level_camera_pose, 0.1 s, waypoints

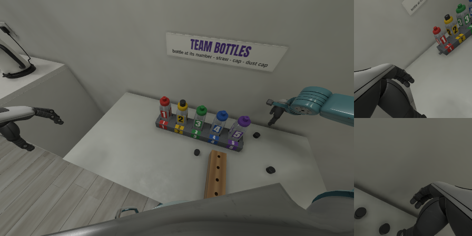R 458 446 354, 2 100 -1, 59 0 81, 62, tips 15 8 124, 22 85 125, 4 85 125. L -428 330 198, 0 100 0, -26 0 -96, 85, tips 15 3 124, 21 -97 125, 4 -97 125. Base. Camera 623, 0 78 62, 100 0 0
R615611338502600499559500581062t500500500i500500500m500500500 L393582299500600500474500404085t500500500i500500500m500500500 B500500500

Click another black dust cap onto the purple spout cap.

R617633339500600500536500593062 L393583300500600500474500404085m500499500
